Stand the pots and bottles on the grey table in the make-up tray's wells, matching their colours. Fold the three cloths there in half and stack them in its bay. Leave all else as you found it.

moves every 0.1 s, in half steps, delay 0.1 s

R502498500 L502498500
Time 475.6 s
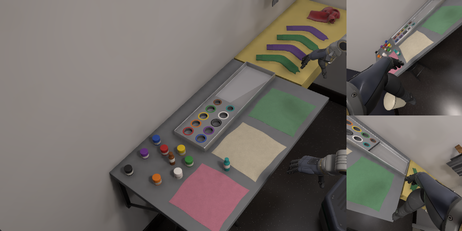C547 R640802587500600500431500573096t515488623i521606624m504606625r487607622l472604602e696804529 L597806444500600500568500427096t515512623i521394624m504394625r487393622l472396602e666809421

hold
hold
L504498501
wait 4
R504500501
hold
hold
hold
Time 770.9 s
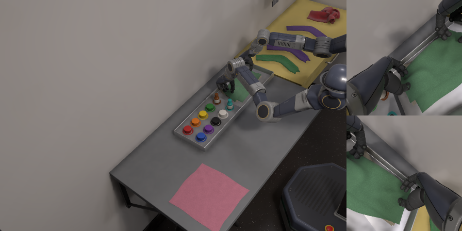C547 R572846651512598483419520555024t515527624i524567625m506566625r490540566l478539560e663799627 L543845613519598490566480427024t515473624i524434625m506434625r490460566l478461559e577802526

L501500498
hold
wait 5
L503498497
R503498497 L505498497
L507498494
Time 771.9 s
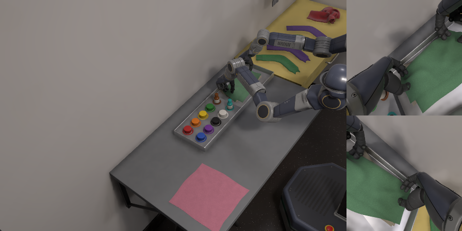C547 R571846651512598483419520555024t515527624i524567625m506566625r490540566l478539560e663799627 L543845613519598490566480427024t515473624i524434625m506434625r490460566l478461559e577802526

R505500497 L508498492
R505500497 L508498492
R505498497 L509498494
R503498497 L509498494
R503498497 L507498494
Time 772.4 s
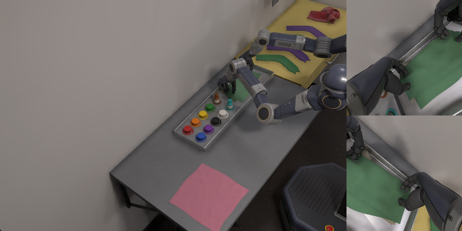C547 R572846650512598483419520555024t515527624i524567625m506566625r490540566l478539560e664800627 L545845612518598491566481427024t515473624i524434625m506434625r490460566l478461559e578803524

R503498497 L507498494
L505498495
R503500497 L503498495
L503498497
hold
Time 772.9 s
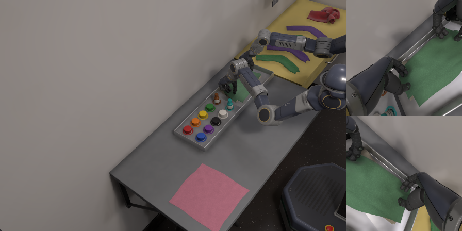C547 R572846650512598483419520555024t515527624i524567625m506566625r490540566l478539560e664800627 L546845611518598491566480427024t515473624i524434625m506434625r490460566l478461559e578804523

R502498500
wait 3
R502494500 L501496498
R502490500 L501492498
R501486498 L502486500
R501484498 L502484500
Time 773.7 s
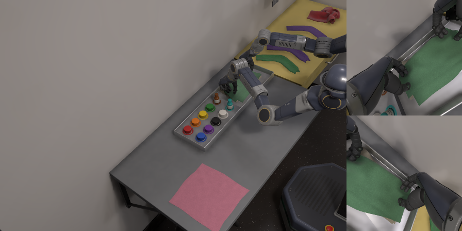C547 R572845650512598483419520555024t515527624i524567625m506566625r490540566l478539560e664800627 L546845611519598490566480427024t515473624i524434625m506434625r490460566l478461559e578804523

R502480500 L502480500
R504474499 L501478498
R505468497 L503472497
R507466494t500495500i500504500m500505500 L505468495t500504500i500496500m500496500
R514462488t500487500i500513500m500513500 L510464489t500512500i500487500m500487500
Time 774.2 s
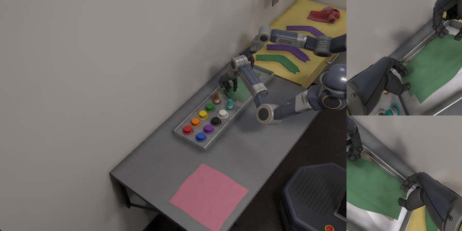C547 R573839650512598483419520555024t515527624i524567625m506566625r490540566l478539560e664799628 L546839611518598491566481427024t515473624i524434625m506434625r490460566l478461559e577803523

R522460482503498503500t500479500i500521500m500521500e517500510 L515462484503500503500t500520500i500479500m500480500
R531464476503498505500t500482500i500518500m500518500 L523462478505500505500t500519500i500481500m500481500
R538470470503498505500t500488500m500511500 L530468472505498505500
R541476465506500507500 L533474467504498507500
R543480465506498507500 L536480464504500507500e511522469
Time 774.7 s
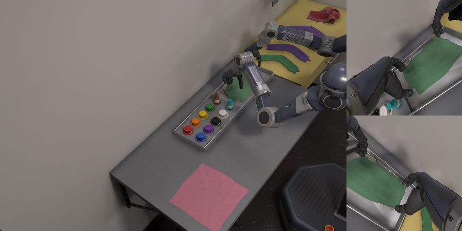C547 R579830645509599486417515554067t515506624i524588625m506588625r490540566l478539560e670801629 L551829606515599494567485427067t515494625i524412625m507412625r490460566l478461559e578805519

R545484464505498505500 L538484464506500507500e515524468
R545488464505498505500 L536488464506498507500e519526469
R543492467505498505500 L535492465506498507500
R540494470503498505500 L533496467503500505500
R535496473503498505500 L530496472503500505500
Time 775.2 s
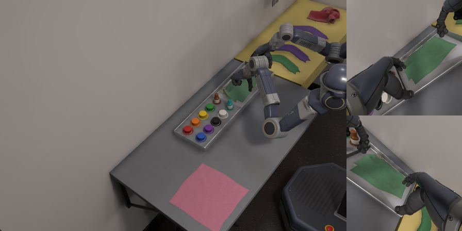C547 R590826636502600492416506554070t515504624i524589625m506589625r490540566l478539560e681810625 L560826597508600500569494428070t515496624i524411625m507411625r490460566l478461559e583812510

R529498476503500505500 L527498475503498505500
R526498479503500503500 L521498478503498503500
R522498482502498501500 L518498481502500501500
R518498487 L515500486500500502500
R514498488502500501500 L512500489500500502500
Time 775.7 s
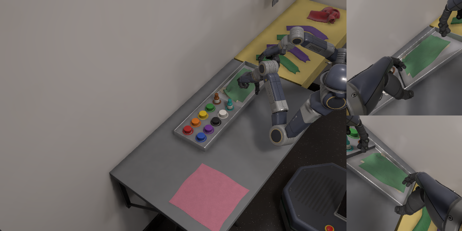C547 R598825630498600495415501553070t515504624i524589625m506589625r490540566l478539560e687816620 L567825590504600503569499428070t515496624i524411625m507411625r490460566l478461559e589818505

R510498491 L510498491500500502500
R508500492 L506498492
R507500494 L505498495
hold
L502500500
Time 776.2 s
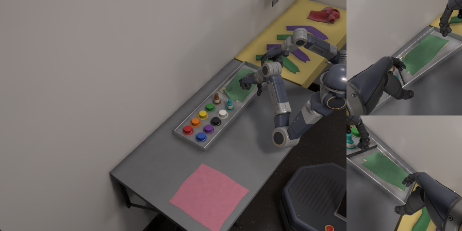C547 R600825628497600496415500553070t515504624i524589625m506589625r490540566l478539560e689817618 L569825588503600504570501428070t515496624i524411625m507411625r490460566l478461559e592819503

R500498500
hold
hold
hold
B499503500
B498509500
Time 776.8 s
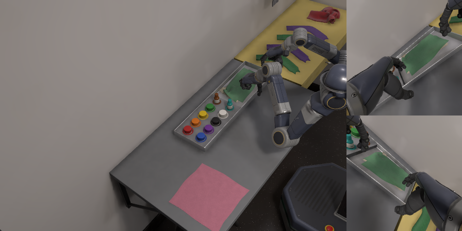C547 R600825628498600496415500553070t515504624i524589625m506589625r490540566l478539560e689817618 L569825588503600504570501428070t515496624i524411625m507411625r490460566l478461559e592819504

B497516500
L499498494502500500500 B496522500
B495529499
B494535499
L499500496 B493540499
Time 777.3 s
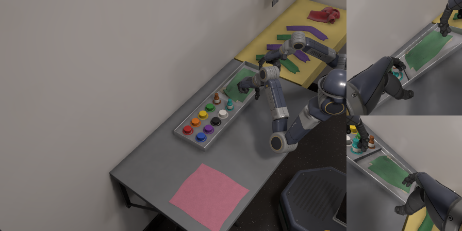C547 R596825619497600496415500553070t515504624i524589625m506589625r490540566l478539560e684817610 L564825580503600504570501428070t515496624i524411625m507411625r490460566l478461559e587819495

B491544500
B490549499
B490554499
B490559499
B489562499
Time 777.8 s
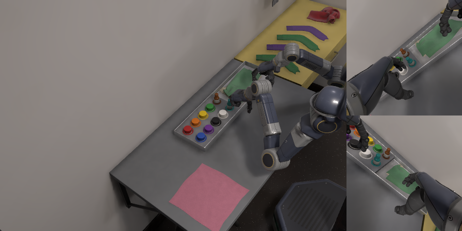C547 R583825597497600496416500554070t515504624i524589625m506589625r490540566l478539560e671817587 L551825558503600504569501428070t515496624i524411625m507411625r490460566l478461559e573819473

B488564499
B487567499
B487569499
B487570499
B487570499
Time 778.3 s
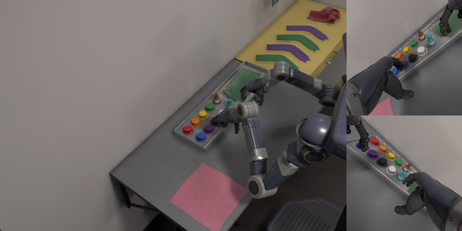C547 R564825566497600496416500554070t515504624i524589625m506589625r490540566l478539560e653817555 L532825527503600504569501428070t515496624i524411625m507411625r490460566l478461559e554819442

B487570499
B487570499
B487569499
B487567499
B488564499
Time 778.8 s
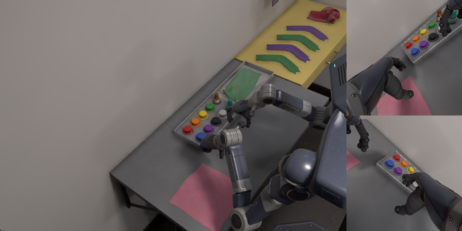C547 R544825532497600496416500554070t515504624i524589625m506589625r490540566l478539560e633817522 L512825493503600504569501427070t515496624i524411625m507411625r490460566l478461559e534819408

B489561499
B489558499
B490554499
B491550499
B491545500
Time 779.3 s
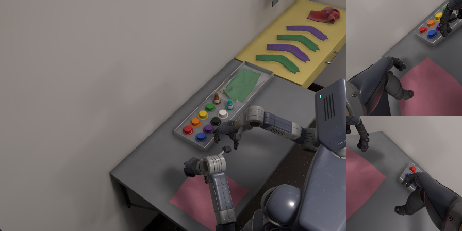C547 R527825504498600496416500555070t515504624i524589625m506589625r490540566l478539560e616817493 L494825465503600504568501427070t515496624i524411625m507411625r490460566l478461559e516819380

B492539500
B494533499
B495528499
B496522500
B497516500
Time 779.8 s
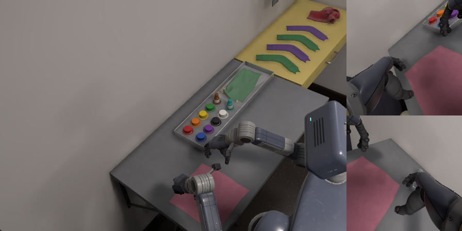C547 R516825486498600496416500555070t515504624i524589625m506589625r490540566l478539560e605817475 L484825447503600504568501427070t515496624i524411625m507411625r490460566l478461559e505819362

B498509500
L504498501
hold
hold
hold
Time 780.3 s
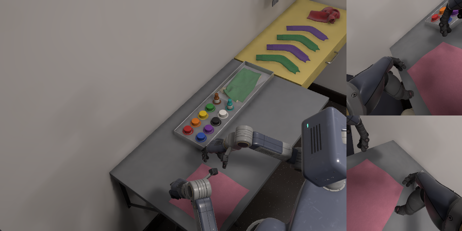C547 R514825482497600496416500555070t515504624i524589625m506589625r490540566l478539560e602817471 L481825443503600504568501427070t515496624i524411625m507411625r490460566l478461559e503819358

hold
R503502497 L503502495
R505506497 L505506497
R508512498 L508512498500498500500
R510518498500502500500 L510518498
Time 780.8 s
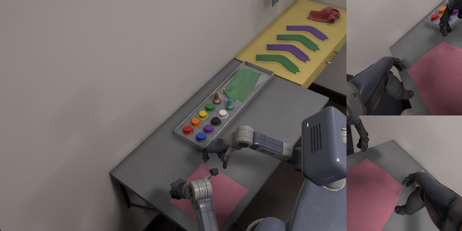C547 R514826482497600496416500555070t515504624i524589625m506589625r490540566l478539560e603818470 L482826443503600504568501427070t515496624i524411625m507411625r490460566l478461559e504820357

R511524495 L513524495500496500500
R515530494500502500500 L517530492500496500500
R517538494 L518536491500494502500
R519542493500504502500 L518542491500494502500
R519544493 L518544491500494500500
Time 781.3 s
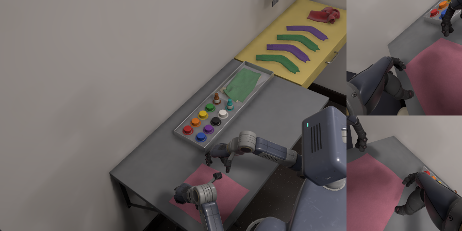C547 R517832481497600496417500556070t515504624i524589625m506589625r490540566l478539560e608822463 L485832442503600504570501429070t515496624i524411625m507411625r490460566l478461559e512823355

R515542494500504500500 L517544492500494500500
R512540497 L513542495
R510536498 L511538495500498500500
R508530498 L507528496
R503522497 L503520497
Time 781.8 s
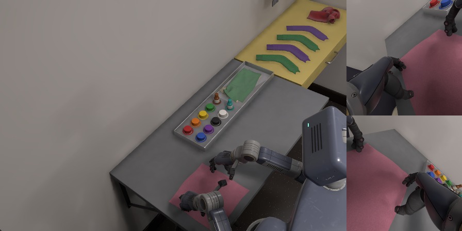C547 R521845480497600496419500558070t515504624i524589625m506589625r490540566l478539560e613827450 L489845440503600504574501433070t515496624i524411625m507411625r490460566l478461559e524828351

R501514498 L501516498
R501510498 L502512500
R502510500 L502508500
R502510500 L502508500
R502508500 L501508498
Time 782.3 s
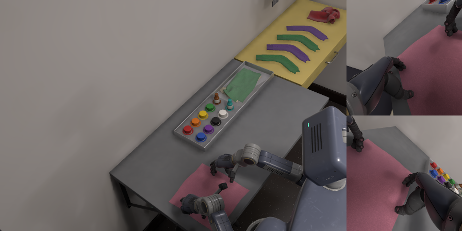C547 R521850480497600496419500558070t515504624i524589625m506589625r490540566l478539560e614828446 L489850440503600504574501433070t515496624i524411625m507411625r490460566l478461559e528828350

R502506500 L501508498
hold
hold
hold
Rt500503500i500498500m500498500 Lt500497500i500502500m500502500
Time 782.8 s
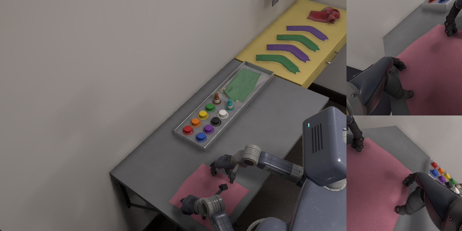C547 R521851480496600496419499558070t515504624i524589625m506589625r490540566l478539560e614828445 L489851440502600505574501433070t515496624i524411625m507410625r490460566l478461559e529828350

Rt501510500i500495500m500495500r500500498l501500498 Lt501490500i500505500m500505500r500500498l501500499
Rt501517499i499491500m500492499r500500497 Lt501483499i500508500m500508499r500500497l501500497
Rt501519499i499491500m500490499l501500497 Lt501480499i499508500m499510499
R500502498t500514499i500493500m500492500r500500497l501500497 Lt501483499i500507500r500500497
Rt500508499i500495499m500494500r500500497 Lt501489499i500505500m500506500r500500497l501500498
Ri500496500m500496501l501500497 Lt500493500i500504500l501500498
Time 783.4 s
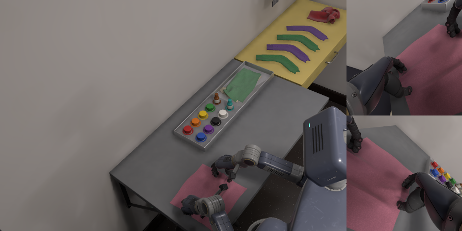C547 R522851480497600496419500558045t515519624i523578625m506579624r490540562l479539556e614828445 L490851440503600504574501433048t515484624i523421625m506420624r490460563l479461556e529828350

Rt500501500i500497500m500496500r500500497 Lt500495500m500503501r500500497l500500498
Rt500499500i500499500m500498500r500500498l500500499 Lt500496500i500501500m500501501r500500499
Rt500495501i500503500m500501500r500500502l500500501 Lt500500499i500497500m500498501r500500502l500500501
R501502498500500500500t500490501i500507501m500505501r500500504l500500505 Lt500504500i500494500m500495500r500500502l500500503
Rt500489501i501508501m500506501l500500504 Lt500505500i500493500m500494500r499499504
Rt500489501m500506501 Lt500506501m500493501r499499504
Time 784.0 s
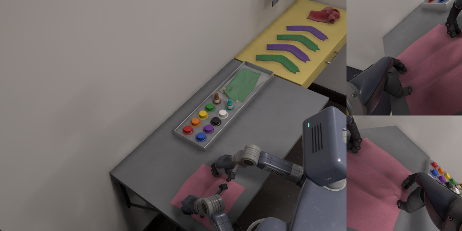C547 R521851480496600496419499558043t515520624i523578625m507578625r490540562l479539556e614828445 L490851440503600504574501433048t515485624i523421625m506423625r491460562l479461555e529828350

Rt499489500m500505500r500500502l500500502 Lm500494501l500500502
Rt499490500m500505501 Lt500506500r500500502
Rt499491500r500500502 L501504498t499507500l500500502
Rt500493500 Lm500497500
Lt499506500
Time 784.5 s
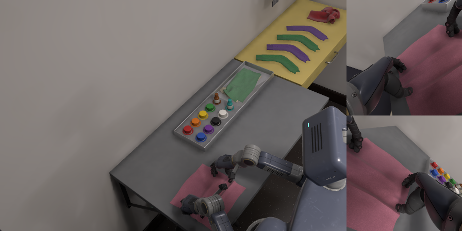C547 R521851480496600496419499558060t515509624i524583626m506583625r490540565l479539559e614828445 L489851440503600504574501433056t515488624i523417625m506417625r490460566l478461559e529828350

Rt500498499m500501500 Lt499506500
Rt500507500i499498500m500497500r500501499l500500499 Lt500501500i500503500m500503500
Rt501515499i499494499m500494499r500500497l500500497 Lt500495500m500503500r500500499
Rt501520499i499492499m500492499l501500497 Lt500487499i500506500m500506500r500500497l501500498
Rt501519498i500492499m500490499r500500497 Lt501481497i500508499m500509498
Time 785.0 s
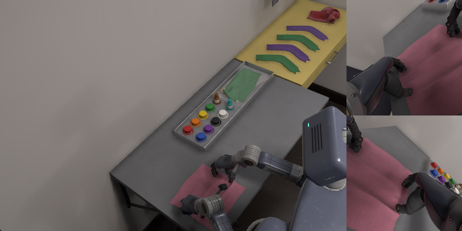C547 R521851480496600496419499558053t515512624i523579625m507581625r490540564l479539558e614828445 L489851440503600504574501433056t515489625i523419625m506416625r490460566l478461559e529828350

Ri500493499m500492499r500500497l501501497 Lt501481497i500507499m500509498r500500497l501499497
Rt500507500m500494500 Lt501489498i500506499m500508499r500500497
Rt500501500i500497500r500500497 Lt500497500l501500498
Rt500498501r500501497l500500498 Lt499503501i500502500m500503501r500500497l500500498
Rr499500498
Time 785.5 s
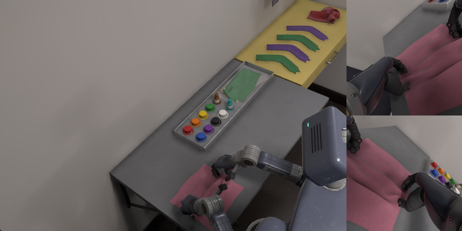C547 R521851480497600496419499558030t516526623i523571624m507572624r491540560l479540554e614828445 L489851440502600505574501433029t516471622i523428624m507425624r490460561l479460556e529828350

Rt499496501i500501501m500500501r499500501l500500501 Lt499505502i500499501m500501501r500499500
Rt499493501i500504501m500503501r499500504l501499502 Lt499508502i500496501m500500501r500500503l501501502
Rt499491501i500506501m500505501r500500504l500499505 Lt500510501i500495501m500498501r500500504l500501504
Rt500491501m500506501 Lt500510500r500501503
Rt500491501m500506501r500500502l500500503 Lt500511500r500500502l500500503
Rt500492501m500506501r500500502 Lt500509501m499498501r500500502
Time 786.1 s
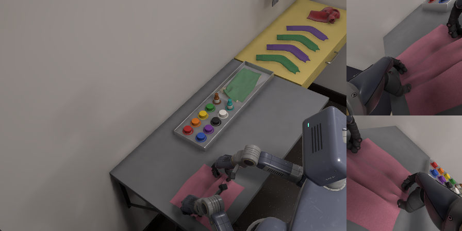C547 R521851480496600496419499558039t515521624i523576626m507574625r490540563l479539557e614828445 L489851440502600505574501433040t515479624i523424626m507424625r490460564l479461558e529828350

Rt500492500m500506500r500500502l500500501 L502502500
Rr500500502l500500501 Lm499497501
Rt500493500 Lt500504500m500497500
Rt500500501i500498500m500498501 Lt500498500i500502500m500501500
Rt500506500i500496499m500498500 Lt500493499i500504499m500503499
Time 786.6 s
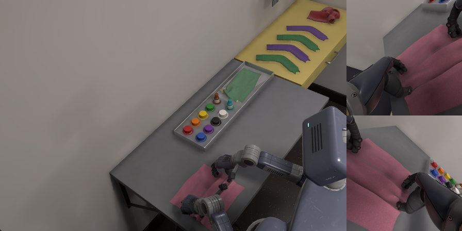C547 R521851480497600496419499558047t515516624i523577626m507579625r490540565l478539559e614828445 L489851440502600504574501433046t515485624i523423626m506423625r490460566l479461559e529828350

Rt501513498i500493498m500495499r500501498l501501498 Lt501486498i500507499m500507499r500500498l500500497
Rt501519496i500491498m499491498r500500497 Lt501481497i500508499m500509498r500500497l501500497
Rl501501497 Li500507499m500508498
R500500500t500509499i500495500r500500497 Lt500493499m500506499r500500497l501499498
Rt500500501m500497501r500500497l500500498 Lt500501501i500502500r500500497l501500498
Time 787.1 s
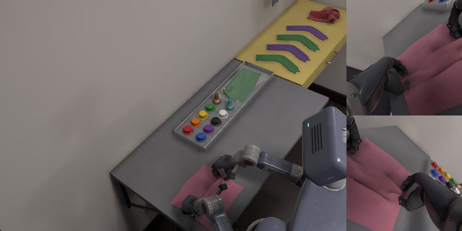C547 R521851480497600496419500558021t516533621i523567624m506572624r490540563l479540557e614828445 L489851440503600504574501433019t516467622i523432624m506432623r490460563l479461557e529828350

Rt499496502i500500501m500498501l500500498 Lt499504501m500501501l500500498
Ri500500501r500500497l500500498 Lt500504501r500499497l500500498
Rt499496501r500501498l500501498 Lt500504501m500500501r500499499
Rr500502499 Lt500504501r499498500l500499500
Rr500501501l500500501 Li500499501r499499502l500500502
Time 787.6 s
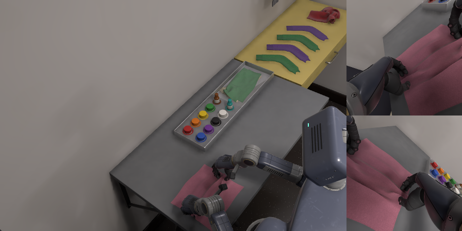C547 R521851480496600496419499558023t515530623i523566625m506571625r490541559l479540554e614828445 L489851440503600504574501433021t516470623i523434625m506433624r491460559l479460554e529828350

Rt500498501r500500503l501499502 Lr500500502
Rt500499500l501499503 Lt500501500i500500501r500500503l500501502
R500500500500500498500t500504499i500497499m500496499l500500501 L500502500500500498500t500496500i500503500m500503500r500500501
R499500502497500497500t501508498i500495499m500494499r499501498l500501498e498494527 L499502502497500497500t500492498i500505498m500505499r500499498l500499499
R497502503 L497502503t500492498l501499498
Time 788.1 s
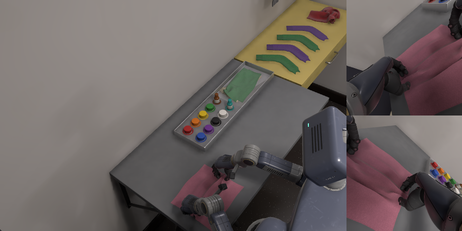C547 R521851480497600496419500558021t515531623i523564625m506569624r490541562l479540556e614828446 L489851440503600504574500433020t516470623i523435625m506434624r490459562l478461556e528828350

R497502505r500500497 L497502503t500493499i500505499m500505499r500500497
R497500503t500504500i500498500m500497500r500501497l500501498 L497500503r500499497l501499498
R497500503t500503500 L497500503l500499498
R497500505i500498500m500498500r500501498l500501498 L497502503t500496499i500502500m500503500r500499497l500500498e485498499
R497500505t500503499i500497500m500498500r500501498 L495502503i500502500m500503500l500500498
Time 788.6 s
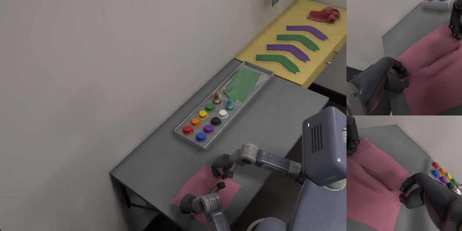C547 R520851481498600495419501558008t516538622i523559624m506563623r490542557l478542552e613827450 L488851441504600503574499433009t515464623i523440624m506439623r490458558l479459553e525828351

R497500503t500503499m500498500 Lt500495499i500502500m500503500r499499498
R497500503t500504499m500498500l500500499 L496500501i500502500m500502500l500499499
Ri500499499 Lt500495499m500502500
Ri500498499m500498500 Lt500494499i499502500m500502500
Rt500504499 L498502500m500502500
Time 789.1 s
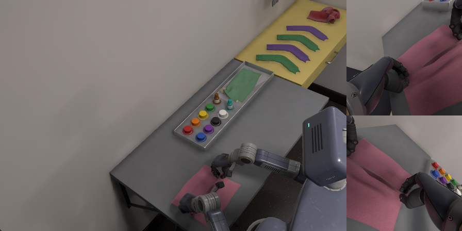C547 R519851482498600495419501558004t516539622i523556624m506560623r490543556l478542551e613826452 L487851442504600503574499433003t516461623i523444624m506443623r489457556l478458551e522827351

Li500502500m500502500
Ri499498500 Lt500494498i500502500m500502500
Rm500499500 Lt500494498i500502500m500502500
Rt500504499 Lt500493498i500502499m500502499
hold
Ri500497499m500499500
Rt500504499 Li500501500m500502500
Rm500499500
